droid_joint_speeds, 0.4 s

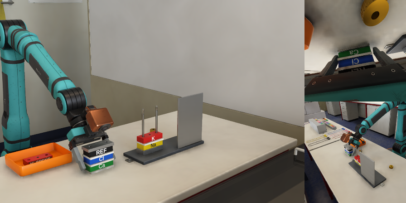R joints 23 0 114 5 26 -7, 718 -272 22, 60 -22 -77, 34 94 0, 104. Camera 1418 -1216 521, -45 85 -25, 88 47 0

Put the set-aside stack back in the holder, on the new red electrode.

[0.00, 0.01, 0.00, 0.00, 0.00, 0.00, 0.06]
